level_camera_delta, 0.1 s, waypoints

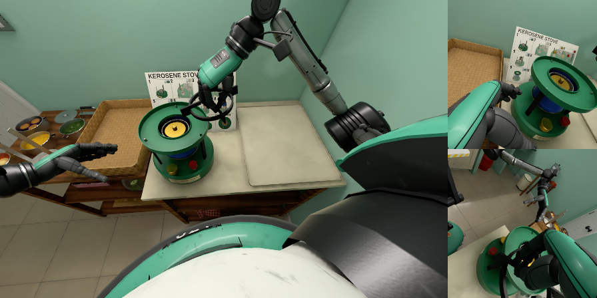R -19 270 335, -3 100 9, -91 1 -42, 0, tips 15 39 124, 24 52 125, 6 53 126, -10 43 56, -22 42 51. L -339 385 222, 80 59 13, 24 -10 -97, 96, tips 15 12 123, 21 -106 124, 4 -106 125, -13 -107 122, -28 -104 102. Base. Head -20 54. Camera 627, 1 82 57, 100 -1 0

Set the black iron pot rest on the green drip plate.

R430500510502473501500t506540475i494479489m498477484r500500500l501499501 L500499500500500500500 B500501500 E499497
